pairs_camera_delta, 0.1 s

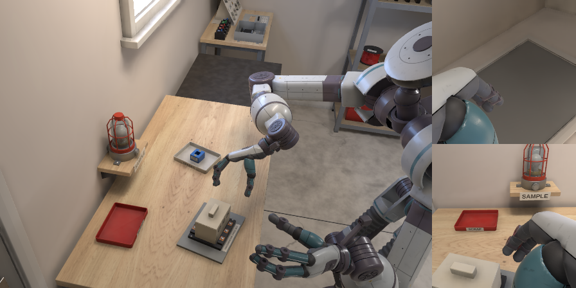R 56 147 1312, -26 96 12, -91 -29 29, 96, tips 21 0 153, 30 116 154, 6 116 154. L 117 201 831, -89 -42 18, 33 -32 89, 119, tips 21 13 152, 30 -130 154, 6 -130 154. Camera 1952, 5 -79 -61

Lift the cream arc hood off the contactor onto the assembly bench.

R: position x=-26 y=+24 z=-13 rotation rx=+0.1 ry=+0.0 rz=-0.1 thumb thumb_x=+0 thumb_y=+0 thumb_z=-1 index index_x=+0 index_y=+0 index_z=+0 middle middle_x=+0 middle_y=-1 middle_z=+0 | L: position x=-1 y=+1 z=+0
